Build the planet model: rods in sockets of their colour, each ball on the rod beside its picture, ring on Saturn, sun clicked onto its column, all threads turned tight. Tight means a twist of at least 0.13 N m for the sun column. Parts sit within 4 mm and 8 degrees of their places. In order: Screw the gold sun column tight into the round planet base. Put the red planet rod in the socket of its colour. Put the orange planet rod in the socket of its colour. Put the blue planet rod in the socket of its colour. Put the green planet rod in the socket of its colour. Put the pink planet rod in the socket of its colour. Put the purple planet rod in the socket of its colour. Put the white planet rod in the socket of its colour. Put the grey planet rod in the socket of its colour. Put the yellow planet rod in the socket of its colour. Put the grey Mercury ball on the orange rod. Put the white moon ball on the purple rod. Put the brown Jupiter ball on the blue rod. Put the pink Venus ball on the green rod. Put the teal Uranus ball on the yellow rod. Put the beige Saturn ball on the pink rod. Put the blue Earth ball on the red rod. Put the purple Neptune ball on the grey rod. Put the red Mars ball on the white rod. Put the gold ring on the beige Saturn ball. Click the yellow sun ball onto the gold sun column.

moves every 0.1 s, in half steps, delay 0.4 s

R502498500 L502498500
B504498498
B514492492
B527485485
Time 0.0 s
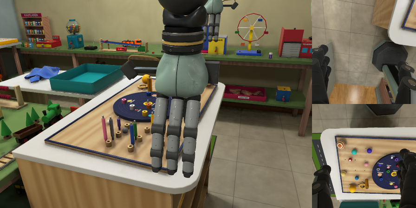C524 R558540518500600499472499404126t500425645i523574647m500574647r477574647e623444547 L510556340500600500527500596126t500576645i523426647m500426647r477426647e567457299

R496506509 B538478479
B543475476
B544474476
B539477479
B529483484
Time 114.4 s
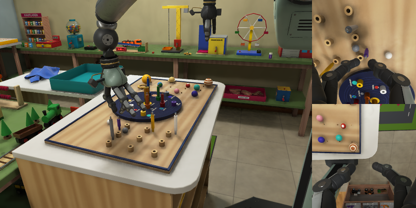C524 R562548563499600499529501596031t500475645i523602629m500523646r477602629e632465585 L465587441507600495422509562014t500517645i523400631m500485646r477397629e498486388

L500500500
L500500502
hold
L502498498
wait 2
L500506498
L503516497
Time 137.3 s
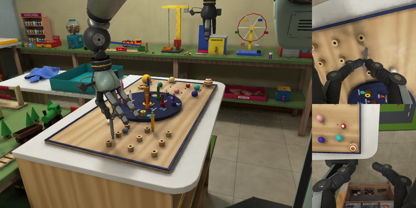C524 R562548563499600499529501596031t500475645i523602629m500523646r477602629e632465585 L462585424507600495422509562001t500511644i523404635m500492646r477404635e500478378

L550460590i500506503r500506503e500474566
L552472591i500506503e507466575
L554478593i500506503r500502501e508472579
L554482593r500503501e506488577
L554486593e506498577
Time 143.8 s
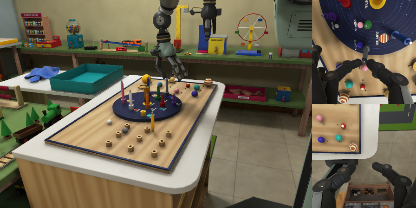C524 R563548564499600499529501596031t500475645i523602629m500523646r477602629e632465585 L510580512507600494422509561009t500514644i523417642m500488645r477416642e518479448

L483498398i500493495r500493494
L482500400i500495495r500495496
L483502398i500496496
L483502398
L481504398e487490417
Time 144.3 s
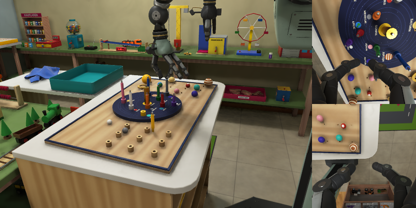C524 R562548563499600499529501596031t500475645i523602629m500523646r477602629e632465585 L506574490506600495422508561014t500517644i523402633m500485646r477401632e508471429

L481506398
L481508398
L482508400
L483512406
L487516417
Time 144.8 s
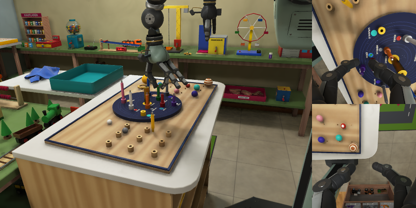C524 R563548563499600499529501596031t500475645i523602629m500523646r477602629e632465585 L500575463506600495422508562015t500517644i523398629m500484647r477397629e502469404

L491520439
L494520462
L498514481
hold
hold
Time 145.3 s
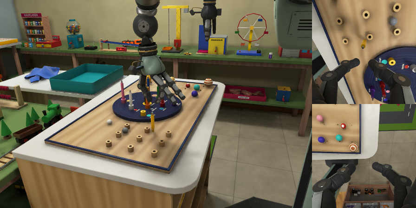C524 R563548563499600499529501596031t500475645i523602629m500523646r477602629e632465585 L496579439507600495422509562015t500517644i523398629m500484647r477397629e501470381

hold
hold
hold
hold
L500498500
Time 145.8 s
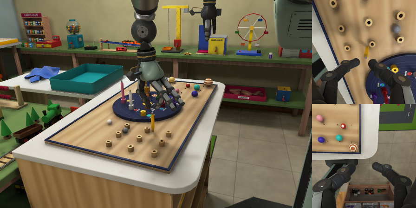C524 R563548563499600499529501596031t500475645i523602629m500523646r477602629e632465585 L495581436507600494422509562015t500517644i523398629m500484647r477397629e502471377

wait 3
L502510498
L502520498
L500526498
L500524498
L502518498
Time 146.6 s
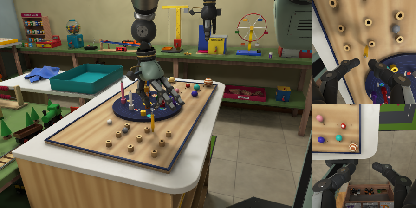C524 R563548563499600499529501596031t500475645i523602629m500523646r477602629e632465585 L495581436507600494422509562015t500517644i523398629m500484647r477397629e502471377

L502510498
hold
hold
hold
L501500496
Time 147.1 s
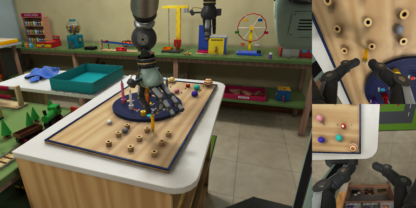C524 R562548563499600499529501596031t500475645i523602629m500523646r477602629e632465585 L495587436507600494422509562015t500517644i523398629m500484647r477397629e501475379

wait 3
Lt500498500m500503500
Lt500496500m500505500
hold
Lt500496501m500505500
Lt500496501m500505500
Lt500496500m500505500
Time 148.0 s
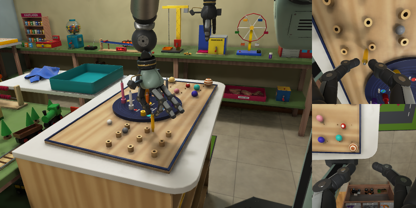C524 R563548563499600499529501596031t500475645i523602629m500523646r477602629e632465585 L495588436507600494422509562015t500517644i523398629m500485647r477397629e500476379

Lt500495500m500505500
Lt500497499i500500501m500504498
Lt500495497i500502502m500509495r500503502
Lt500494497i500506505m500510495r500507506
L500488500t500493497i500506505m500511495
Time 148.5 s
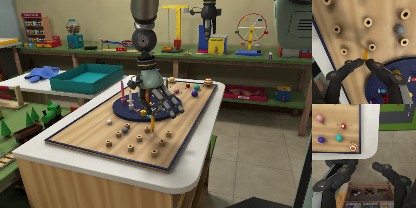C524 R563548563499600499529501596031t500475645i523602629m500523646r477602629e632465585 L495588436507600494422509562004t500513645i523398629m500491647r477397629e500476379

L500466502500498500500i500506505m500510496r500506505
L494452519500494500500i500506505r500506505
L485446544500488500500i500507505r500506505
L479450561500482500500i500507505r500506504
L474456572500480500500i500507504
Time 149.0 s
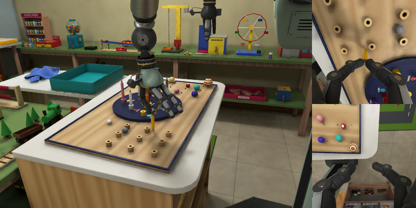C524 R562548563499600499529501596031t500475645i523602629m500523646r477602629e632465585 L494586436507600494422509561001t500511645i523403633m500493646r477403634e501475379

L474466572500480500500i500507504r500503502
L475472568500480500500i500507504r500504502
L480486555500484500500i500507504
L489504534500490502500
L494514517502494502500i500504502r500504502
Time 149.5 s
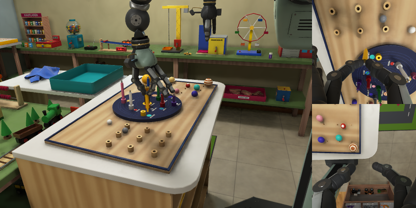C524 R563548563499600499529501596031t500475645i523602629m500523646r477602629e632465585 L489573451508600495414509550001t500511645i523412640m500492646r477411640e501470387

L497512503
L500508498r500504502
hold
L502502498
Li500502500r500503501
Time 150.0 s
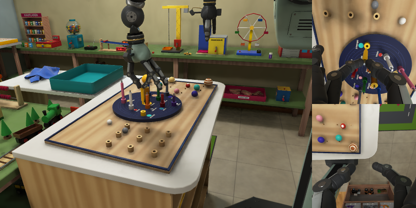C524 R563548564499600499529501596031t500475645i523602629m500523646r477602629e632465585 L485573462508600496409509540001t500511645i523420644m500492646r477416643e501471399

hold
hold
L501514496
L501528496502500502500
L503528497
L503518497
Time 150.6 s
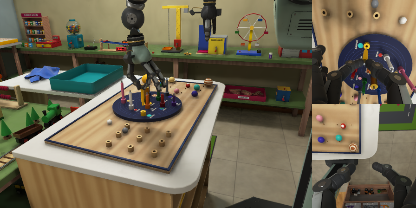C524 R563548564499600499529501596031t500475645i523602629m500523646r477602629e632465585 L485574462507600496409508540001t500511645i523422645m500492646r477421645e500472400

L503512497
L500506498
L500508498
L500510498
L501508496
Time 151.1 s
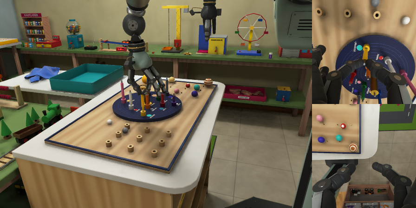C524 R563548563499600499529501596031t500475645i523602629m500523646r477602629e632465585 L485579462506600497409507540001t500511645i523423645m500492646r477422645e500475400

hold
L503500497
hold
Lt500492497m500511495
L501506496t500491496m500513494e501500506
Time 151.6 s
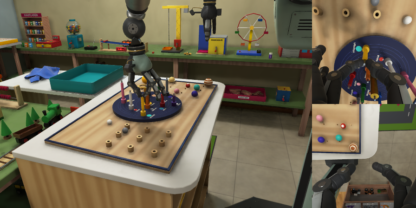C524 R563548563499600499529501596031t500475645i523602629m500523646r477602629e632465585 L485582462506600497409507540001t500511645i523423645m500492646r477422645e499477400

L503510497502500500500r500501500
L503514497
L500514498
L500514498
L503518497
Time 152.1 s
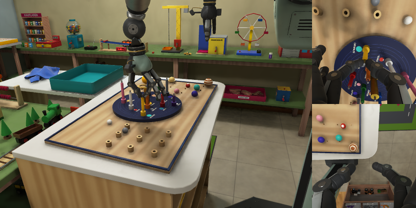C524 R563548563499600499529501596031t500475645i523602629m500523646r477602629e632465585 L485582462506600497409507540001t500511645i523423645m500492646r477422645e499476400

L503522497
L503526497t500495498i500498500m500509497r500498500
Li500494498m500508498r500494498
L503526495i500493497r500492497
Lt500495499i500493496r500493496
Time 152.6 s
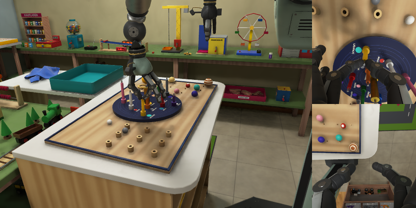C524 R563548563499600499529501596031t500475645i523602629m500523646r477602629e632465585 L485584462506600498408506540000t500511644i523423645m500493645r477423645e499477400

hold
L503522495t500496499m500507499
L503510497t500499500i500501501m500502500r500501501
L500498498t500501500i500503502m500500501r500502502
L502496498m500499500
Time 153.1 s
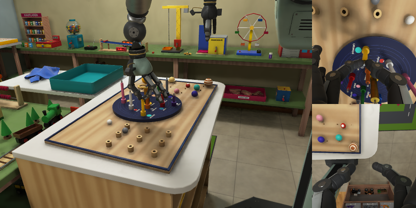C524 R563548563499600499529501596031t500475645i523602629m500523646r477602629e632465585 L485584462506600498408506540001t500511644i523416642m500492645r477416642e499478400

Lt500501500
Lt500501500m500499499
L503494497t500503500m500497500
L500484498t500509500i500494497m500492500r500494496
L497476493t500513500i500488492m500488501r500488492
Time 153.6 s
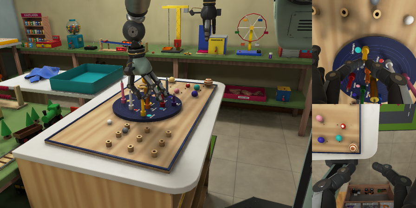C524 R562548564499600499529501596031t500475645i523602629m500523646r477602629e632465585 L485584462507600497409507540003t500512644i523416642m500491646r477415642e499477400

L483482464i500487491m500489501r500487491
L466496431500500502500t500507501i500489492r500488491
L457520415i500491493
L457540415502500502500r500495495e499516449
L461550422r500497497e498532453
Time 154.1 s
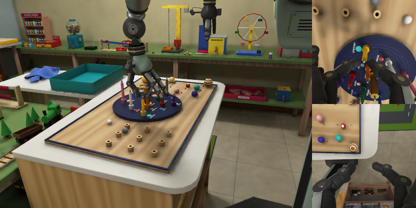C524 R563548564499600499529501596031t500475645i523602629m500523646r477602629e632465585 L485581462506600498409507540016t500518644i523411640m500484645r477411640e499476399

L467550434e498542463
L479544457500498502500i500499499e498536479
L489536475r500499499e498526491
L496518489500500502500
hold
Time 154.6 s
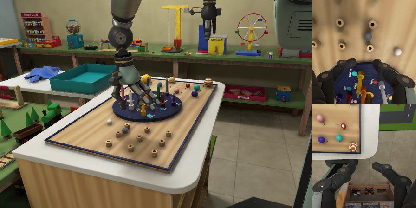C524 R562548563499600499529501596031t500475645i523602629m500523646r477602629e632465585 L474588442505600498409505540030t500525645i523399630m500477646r477399631e499479385

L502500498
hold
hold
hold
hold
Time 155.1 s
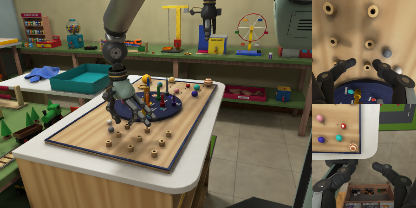C524 R562548563499600499529501596031t500475645i523602629m500523646r477602629e632465585 L471595435504600498408505540030t500525645i523398629m500477646r477398629e499484381

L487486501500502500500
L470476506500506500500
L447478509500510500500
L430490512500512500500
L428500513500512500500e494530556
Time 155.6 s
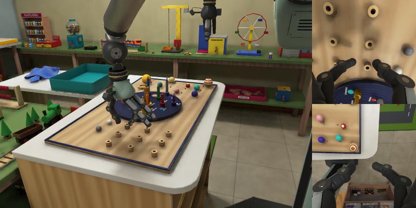C524 R563548563499600499529501596031t500475645i523602629m500523646r477602629e632465585 L471596435504600498408505540030t500525645i523398629m500477646r477398629e499484381

L436508511502510500500e497532554
L456516505502508502500e499524545
L475516503500506502500e500524537
L492512500e501520525
Le498508512
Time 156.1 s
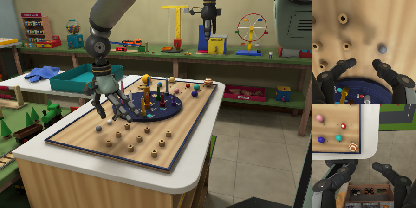C524 R563548563499600499529501596031t500475645i523602629m500523646r477602629e632465585 L458592438504600498412505547030t500525645i523398629m500477646r477398629e498486391

hold
hold
L494514499
L487528501e501538523
Re496496499 L492532500e502542521
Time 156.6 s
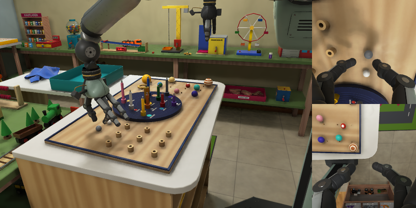C524 R563548563499600499529501596031t500475645i523602629m500523646r477602629e632465585 L449595440504600498414505551030t500525645i523398629m500477646r477398629e498490398

L498526500
L500516498
L505514495
hold
hold
